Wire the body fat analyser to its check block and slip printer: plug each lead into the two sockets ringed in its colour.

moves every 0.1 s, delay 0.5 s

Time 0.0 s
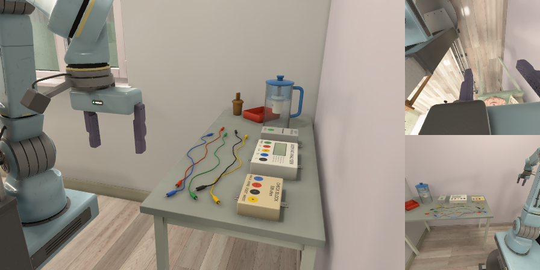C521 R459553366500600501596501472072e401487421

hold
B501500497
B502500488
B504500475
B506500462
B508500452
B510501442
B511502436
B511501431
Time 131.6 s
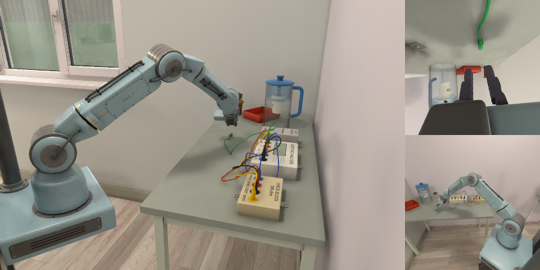C521 R535613568522572566405501530021e475534484

hold
R500504503
R500509507
R500515512
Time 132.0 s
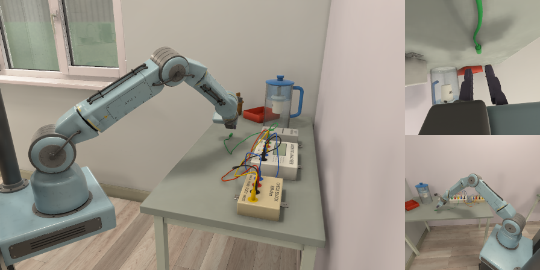C521 R535614568522571567405500531021e476535483

R499519513
R499519511
R500516507
R500511504
R500506502
R500503500
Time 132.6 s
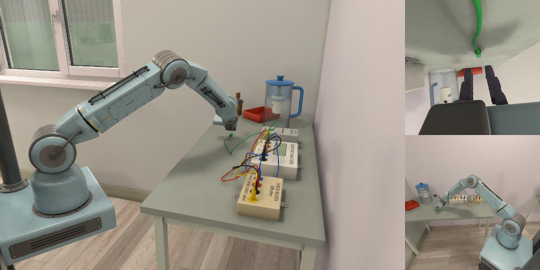C521 R534619572521571567405500531021e477540487

hold
hold
R500500500500500500479
hold
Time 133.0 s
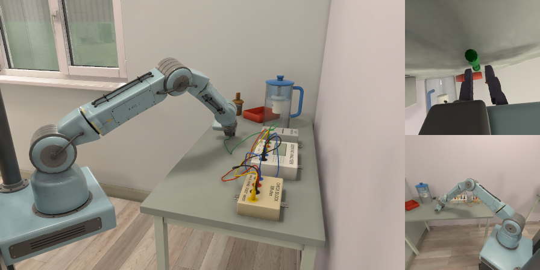C521 R534625574522571567405500531021e478544489

hold
hold
hold
hold
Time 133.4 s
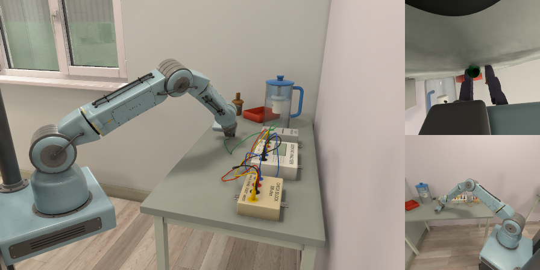C521 R534625574522571567405500531021e478544488

R500494500499499499500
R499487500498497498500
R499477499495494496500
R501471498492492493500e485481508
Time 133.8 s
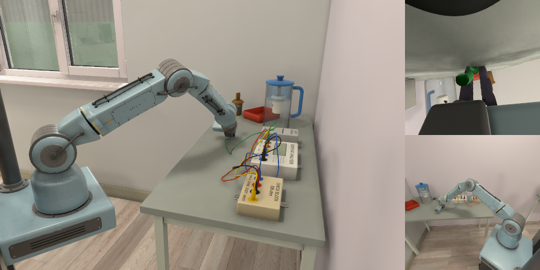C521 R534625574522571567405500531011e478544488

R502469498490490492500
R504473496489488491500
R506481495489488491500
R508489494489488491500
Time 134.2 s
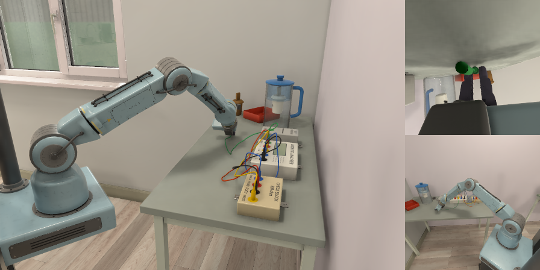C521 R534622574521572566404503527011e475540490

R508494494489488491500
R509495493489488490500
R509495493489488491500
R509494493489488491500
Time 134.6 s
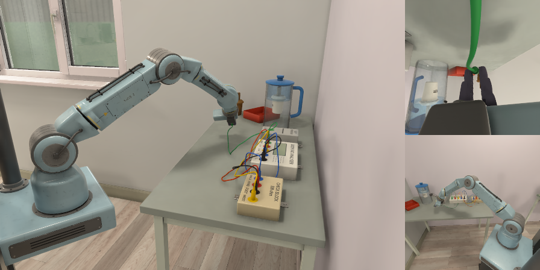C521 R535609573520579558402518509011e470535494

R509495494489488490500
R509494494489487490500
R509494493489488491500
R510494492489488491500
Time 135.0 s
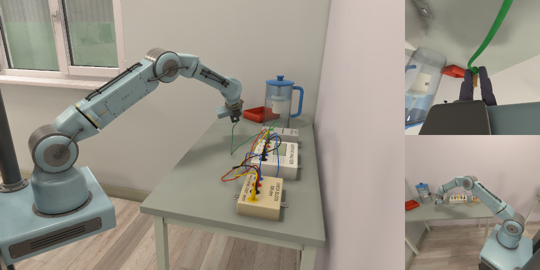C521 R539606570522584549406532487011e469536496

R509494494489488491500
R510494494488488490500
R509494494489488490500
R509494493489488491500
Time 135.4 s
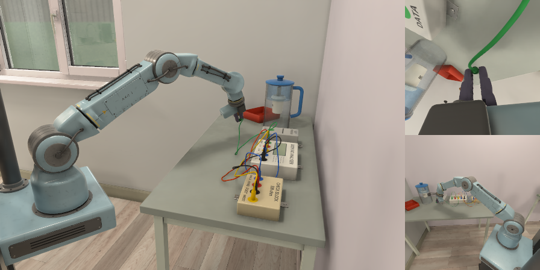C521 R543604567526588539416541463011e468537498

R509494493489488491500
R510494494489488491500
R510493493489488490500
R510493493489488490500
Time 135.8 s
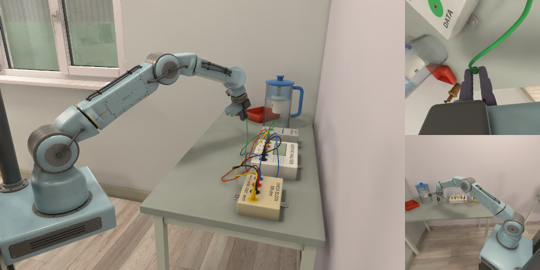C521 R548601564533590530432544442011e467539500

R509493494489488491500
R510494494489488491500
R510493494489488490500
R510492494489488490500
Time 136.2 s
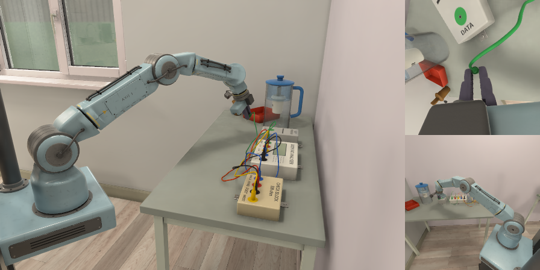C521 R552598561540589522451541423011e467539501

R509493494489488491500
R510494494489488491500
R510496495489488491500
R511501496490488491500
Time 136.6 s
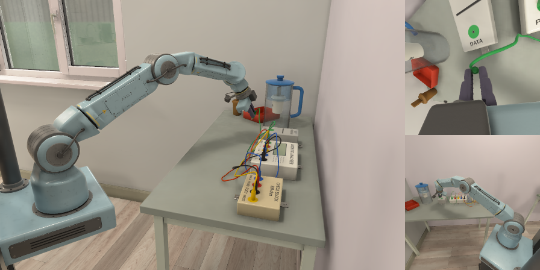C521 R556596559550585516473533410011e466539502

R513508498490489492500
R515516500491490492500
R516520502492492493500
R513519502494494494500
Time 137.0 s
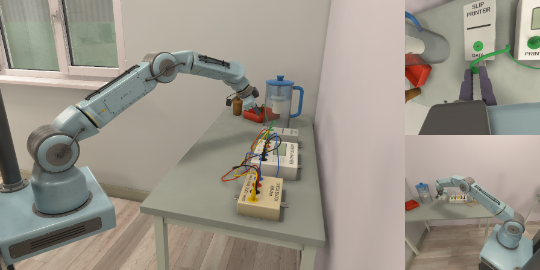C521 R561593556559580512494519402011e466538502

R509515501496495496500
R506509501498497498500
hold
hold
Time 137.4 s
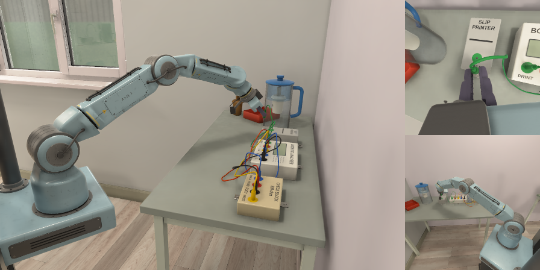C521 R567598555566574512512505401011e468544504

hold
R500500500
hold
hold
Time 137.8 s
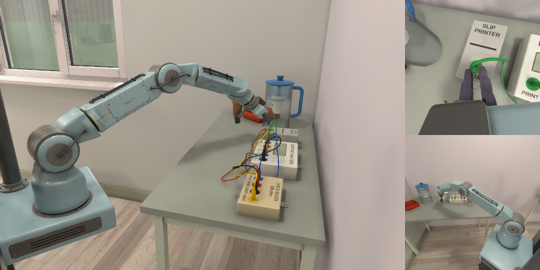C521 R571603556569571512519499402011e470548504

hold
R504502501
R507504501
R507504501
R504502500
R502502500
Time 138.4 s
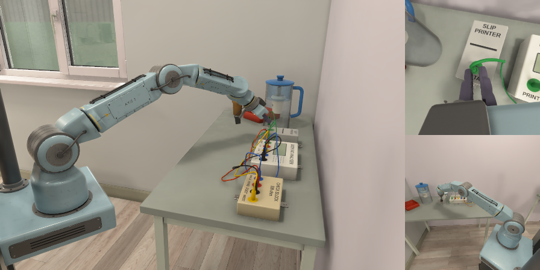C521 R571603556569571512518499402011e470548504

R501504501
R500506501
R500506500
hold
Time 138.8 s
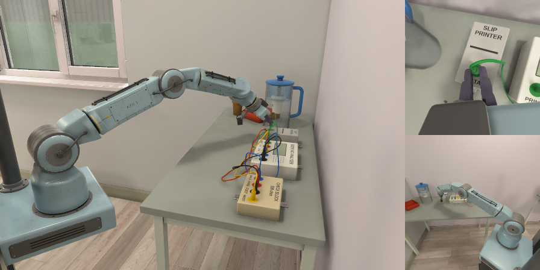C521 R573605556569571512518499402011e472552504

R500503500
hold
hold
R500509500
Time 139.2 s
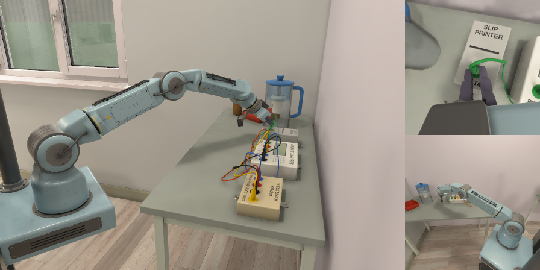C521 R573606556570571512518499402011e472553505

R500515500
R500519500
R500522500
R500523500
R500522500499500503500
R500521500
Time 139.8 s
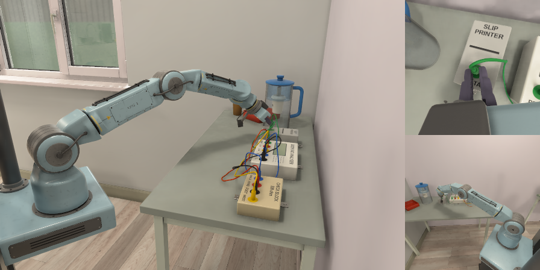C521 R573608556570571512518499402011e472554505

R500519500
R500512500
R500504500
R500501500
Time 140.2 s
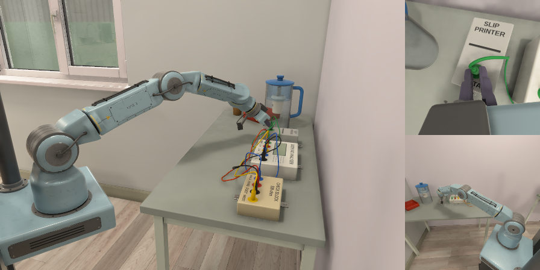C521 R573609556571569513519499402011e472554506

R500499500
R500498500
hold
hold
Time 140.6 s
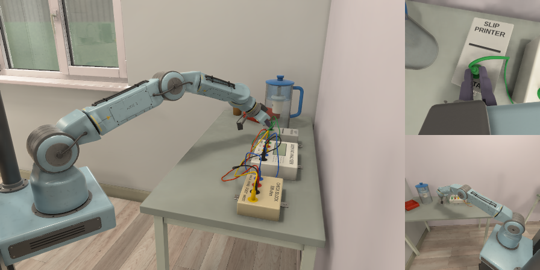C521 R573609556570570512519498402011e472554505

R500499500500500500510
R500500500
R499500501
hold
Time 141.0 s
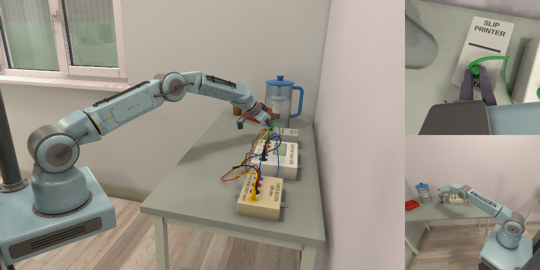C521 R573609557569571512519498402011e472555505

R500501501
hold
R500501500
hold
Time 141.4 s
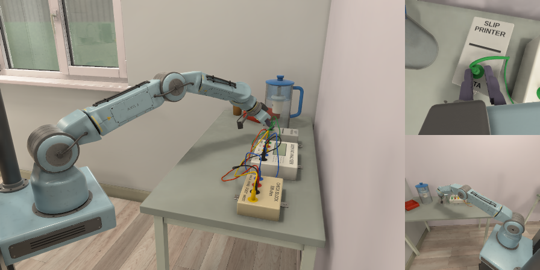C521 R573609557569571512519498402021e472555505

R499500500
R496497499
R492491499
R484483498
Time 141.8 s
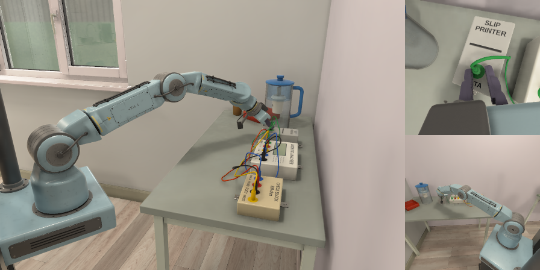C521 R573609557569571512519498402021e472555505

R477477497
R471470496e477457494
R469468495
R469469495
R474473496500500501500
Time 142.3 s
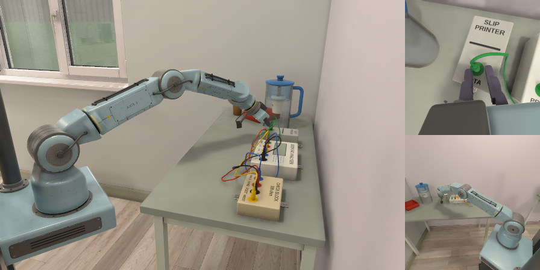C521 R571606556569571512519498402021e469548505

R483482498
R489489499
R495496500
hold
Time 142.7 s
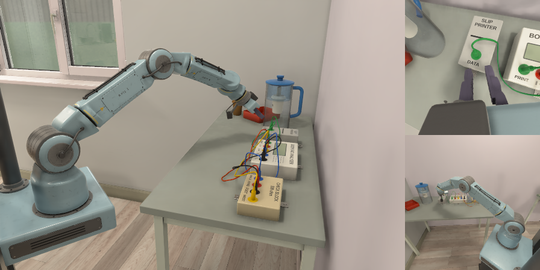C521 R558593555569571512519498402021e458529503

hold
R500501500
hold
hold
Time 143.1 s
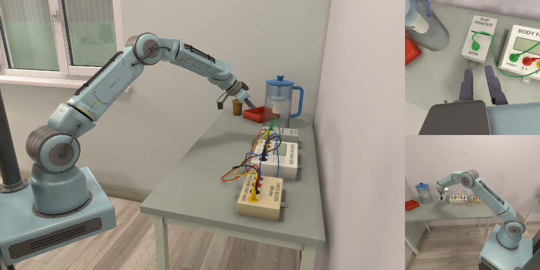C521 R551586554569572512519499402021e453523501

hold
hold
hold
hold
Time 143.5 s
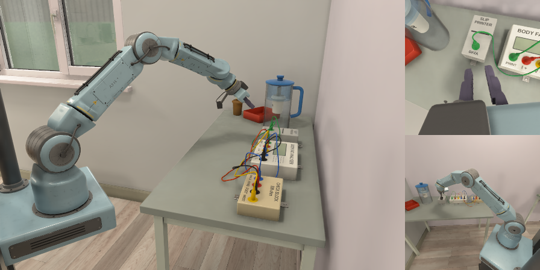C521 R551586554569572512519498402021e453523501

hold
hold
hold
hold
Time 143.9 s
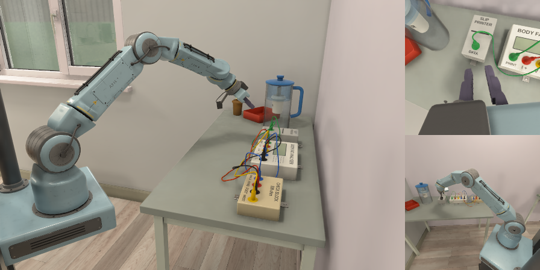C521 R551586554569572512519498402021e453523501

done
